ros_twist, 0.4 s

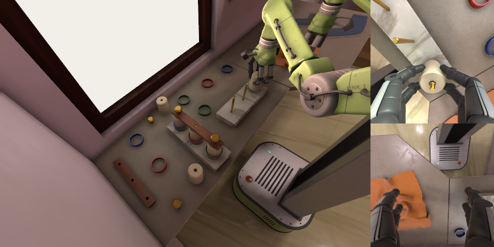R 232 -202 138, 0 0 -100, 0 100 0, 126, tips 18 -74 147, 18 74 147, -18 74 147, -18 -74 147. L 326 5 87, 0 1 -100, 80 -60 0, 27, tips 19 22 146, 18 -21 145, -18 -21 145, -18 21 145. Base. Camera 111 602 603, 45 -37 -81, -72 -69 -9

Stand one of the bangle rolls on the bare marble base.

right_twist: {linear: {x: 0.000, y: 0.000, z: 0.000}, angular: {x: 0.00, y: 0.00, z: 0.00}}
right_gripper: {position: 0.126}
right_thumb: {thumb_x: 0.000, thumb_y: 0.000, thumb_z: 0.000}
right_index: {index_x: 0.000, index_y: 0.000, index_z: 0.000}
right_middle: {middle_x: 0.000, middle_y: 0.000, middle_z: 0.000}
right_ring: {ring_x: 0.000, ring_y: 0.000, ring_z: 0.000}
left_twist: {linear: {x: 0.002, y: -0.001, z: -0.017}, angular: {x: 0.00, y: 0.00, z: 0.00}}
left_gripper: {position: 0.013}
left_thumb: {thumb_x: 0.002, thumb_y: 0.032, thumb_z: 0.012}
left_index: {index_x: 0.000, index_y: -0.044, index_z: 0.019}
left_middle: {middle_x: 0.000, middle_y: -0.040, middle_z: 0.018}
left_ring: {ring_x: 0.000, ring_y: 0.040, ring_z: 0.017}
cmd_vel: {linear: {x: 0.000, y: 0.000}, angular: {z: 0.000}}
